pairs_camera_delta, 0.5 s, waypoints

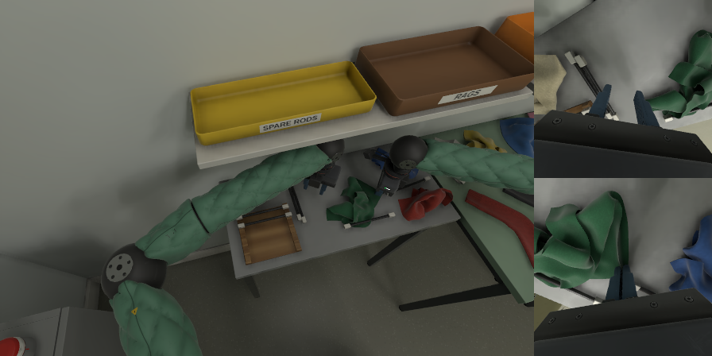R 369 43 826, 2 53 85, 46 -76 46, 2. L 149 31 790, 2 52 85, 92 32 -22, 41. Base. Camera 748, -3 -52 -85

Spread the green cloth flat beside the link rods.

R: position x=+0 y=-8 z=-6 rotation rx=-0.3 ry=+0.5 rz=+0.3 grip=-2 | L: position x=+13 y=-1 z=+1 rotation rx=+0.4 ry=+3.4 rz=+3.2 | base forward=+0 left=+0 turn_left=+0.0
